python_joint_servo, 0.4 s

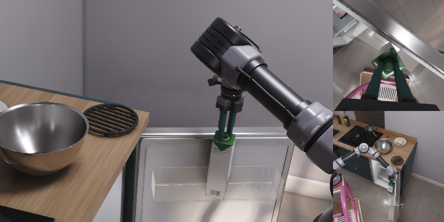R joints 72 70 -53 85 44 68 103, 70 -736 882, 0 0 -100, -100 -10 0, 26. Camera 1046 420 1821, -47 -73 -50, -86 50 8
arm.servo_j([1.264, 1.221, -0.928, 1.487, 0.771, 1.186, 1.794])
arm.gripper.move(0.026)

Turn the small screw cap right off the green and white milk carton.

arm.servo_j([1.276, 1.209, -0.913, 1.478, 0.748, 1.181, 1.730])
arm.gripper.move(0.000)
